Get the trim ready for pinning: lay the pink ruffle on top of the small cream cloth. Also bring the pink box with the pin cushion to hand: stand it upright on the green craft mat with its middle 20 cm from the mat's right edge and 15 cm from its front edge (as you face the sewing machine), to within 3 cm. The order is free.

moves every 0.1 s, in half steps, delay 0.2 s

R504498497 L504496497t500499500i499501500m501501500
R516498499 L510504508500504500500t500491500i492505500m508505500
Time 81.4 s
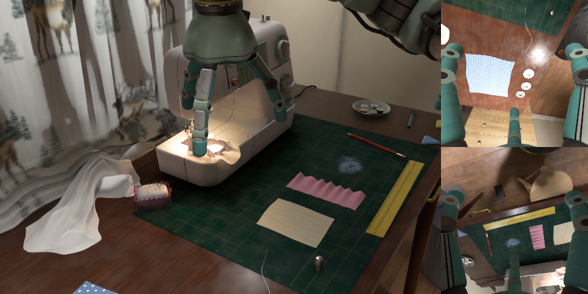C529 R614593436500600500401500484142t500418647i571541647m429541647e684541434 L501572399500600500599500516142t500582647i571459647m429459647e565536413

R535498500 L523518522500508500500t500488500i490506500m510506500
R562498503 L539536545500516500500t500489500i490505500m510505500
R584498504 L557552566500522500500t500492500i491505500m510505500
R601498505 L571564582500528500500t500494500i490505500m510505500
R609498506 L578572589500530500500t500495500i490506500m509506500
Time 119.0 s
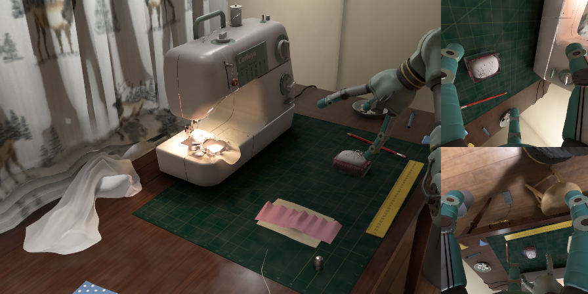C529 R642593437500600500401500484142t500418647i571541647m429541647e712542432 L571615480449577539416446497142t500582647i571459646m429459647e594612401

hold
hold
hold
hold
hold
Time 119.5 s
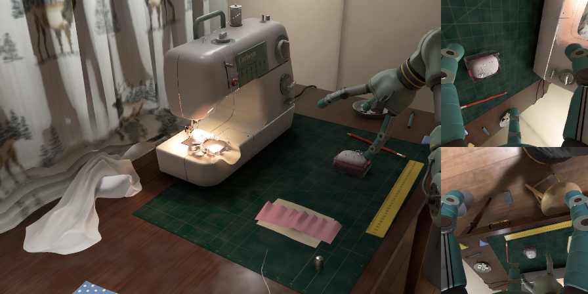C529 R642593437500600500401500484142t500418647i571541647m429541647e712542432 L571615480449577539416446497142t500582646i571459646m429459647e594612401

hold
hold
hold
hold
hold
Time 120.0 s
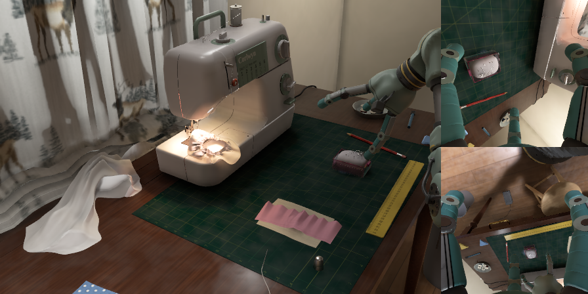C529 R642593437500600500401500484142t500418647i571541647m429541647e712542431 L571615480449577539416446497142t500582646i571459646m429459647e594612401

done
